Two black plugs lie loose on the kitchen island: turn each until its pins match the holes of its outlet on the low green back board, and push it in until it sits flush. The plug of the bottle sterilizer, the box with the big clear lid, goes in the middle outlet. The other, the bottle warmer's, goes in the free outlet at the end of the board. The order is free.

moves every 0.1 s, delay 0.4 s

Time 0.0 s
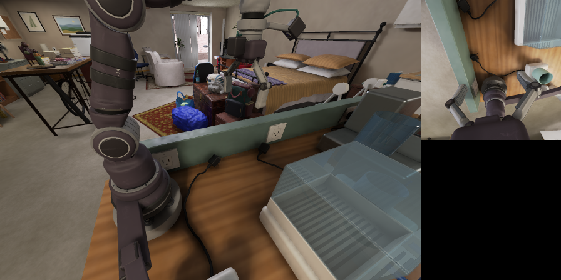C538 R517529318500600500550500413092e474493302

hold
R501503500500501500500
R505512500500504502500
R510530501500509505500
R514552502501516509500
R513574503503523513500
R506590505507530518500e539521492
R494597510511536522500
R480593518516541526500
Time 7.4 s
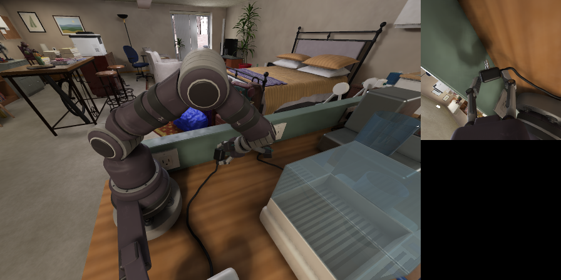C538 R511580331460576552515561422044e499513291

R503493498510480489500
R502492498510480488500
R502492498509479488500
R501492498509479489500
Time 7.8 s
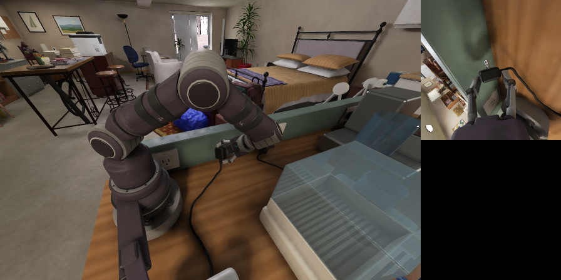C538 R512578330458575552542566438044e499513291

R501493498509479489500
R500493498509479489500
R500493499509479489500
R499492499508478489500
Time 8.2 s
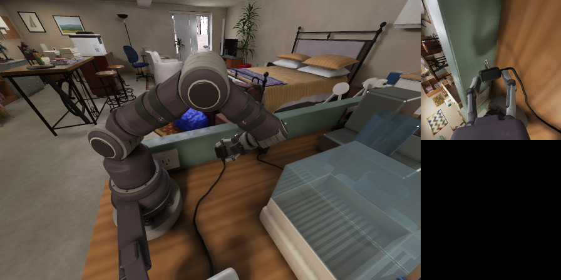C538 R512575330457575550561565455044e499513291

R498492499508478490500
R497492498507478490500
R497492498507478490500
R496492498506478490500
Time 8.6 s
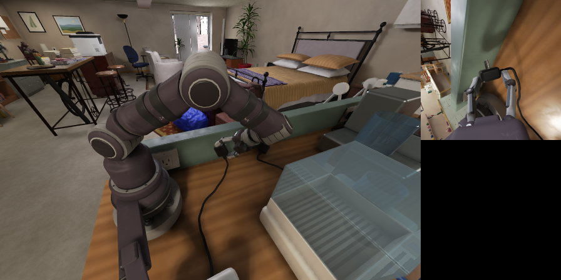C538 R512573329454576547577560477044e499513292

R494492499505477490500
R493492499505477490500
R490492499504476491500
R488492497502476492500
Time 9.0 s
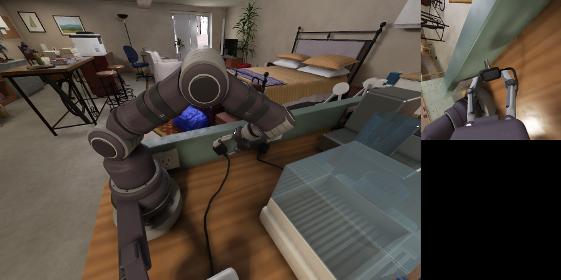C538 R511571328452577541585552502044e499512293

R484493497500476494500
R481495496497476496500
R475498495494477500500
R470500493490480504500
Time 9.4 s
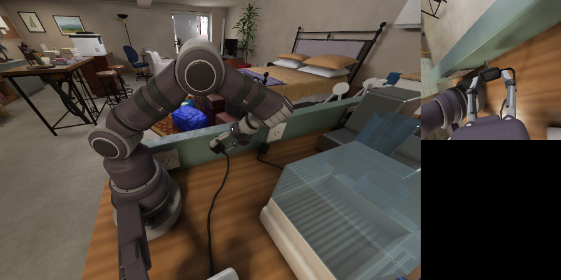C538 R508568328451581532587542527044e497509297

R467505491487485510500
R466509489485490514500
R467513488485496518500
R469515488485500519500
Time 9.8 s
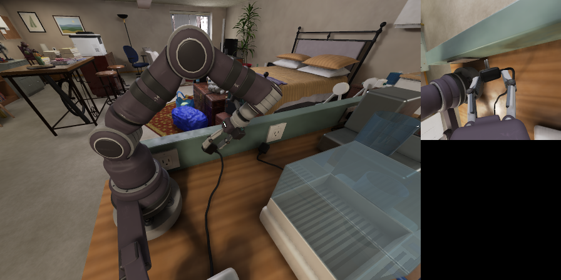C538 R501567326446583514578543546044e493506303

R471516488486504520500
R473518488486506521500
R474519488487508521500
R475520488489509521500
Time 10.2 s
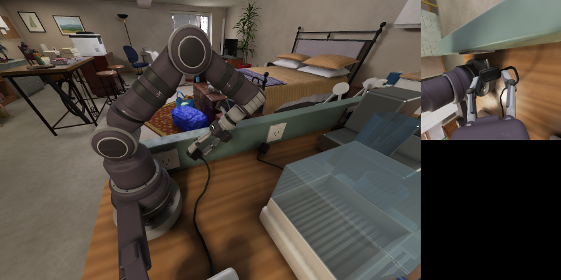C538 R491571323432573497565562543044e494508307

R475521488490510520500
R476521489491511519500
R480519492492509516500
R484514495495507512500
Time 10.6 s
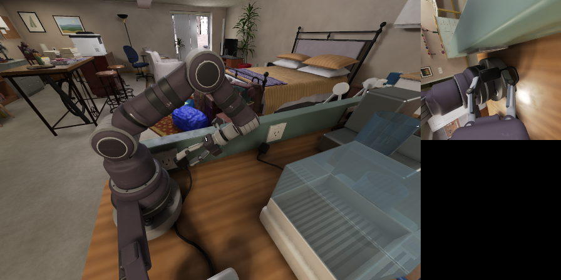C538 R482577319416555493551581528044e499515307

R491509498497504507500
hold
hold
hold
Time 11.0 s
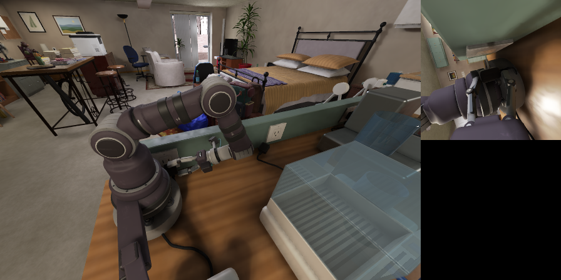C538 R475583316407536499536592515043e504525305

R499500500
hold
R499500501499498500500
R498501502497496500500
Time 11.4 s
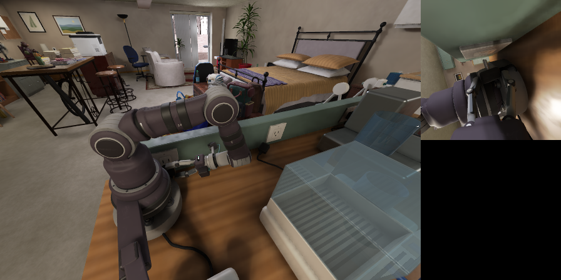C538 R474584316406534500534593514043e505527304

R497501504495493500500
R496501505494491499500
R496501506494490499500
R496502506493490499500
R497502505495492500500
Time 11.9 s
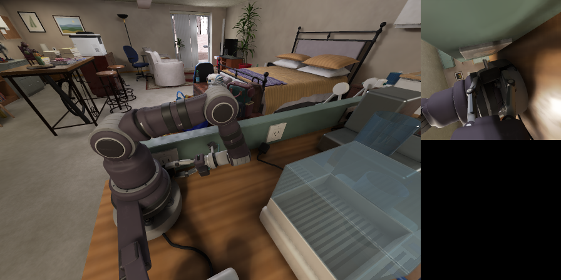C538 R474584316406534496533593512043e505527305

R498501504
hold
R499501502500500499500
R500501501
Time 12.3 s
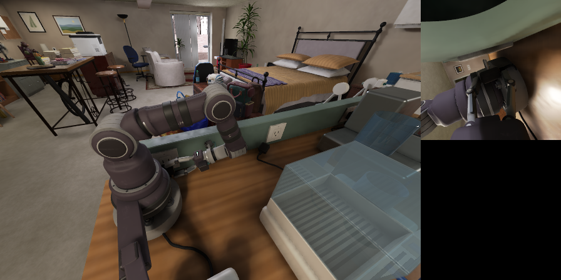C538 R473584318407534483533594509043e504528310

hold
hold
hold
R501501501501501499500
